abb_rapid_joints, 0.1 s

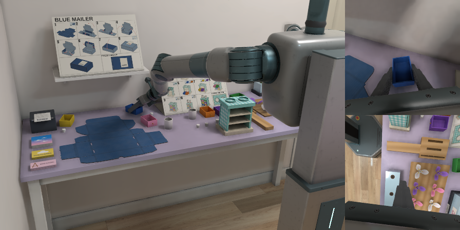R joints 84 56 -81 109 -92 95 -36, 569 -325 219, 0 0 -100, 100 -2 0, 0. L joints 78 23 -125 46 -136 42 -78, 904 428 20, 63 44 -64, 57 -82 0, 56. Torso joints 760. Base. Camera -877 820 762, 87 -30 -39, -33 -95 1
T_ROB_R: MoveAbsJ [83.6,55.6,-80.6,109.5,-92.2,94.9,-35.6], vmax, fine, tool0;
T_ROB_R: g_MoveTo 0.0;
T_ROB_L: MoveAbsJ [78.5,22.9,-125.4,46.3,-135.6,42.4,-77.6], vmax, fine, tool0;
T_ROB_L: g_MoveTo 55.8;
Set_torso [760.4];
Set_base [0.0,0.0,0.0];

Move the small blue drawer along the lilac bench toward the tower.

T_ROB_L: MoveAbsJ [79.3,23.8,-125.5,49.0,-136.4,43.6,-76.4], vmax, fine, tool0;
T_ROB_L: g_MoveTo 52.4;
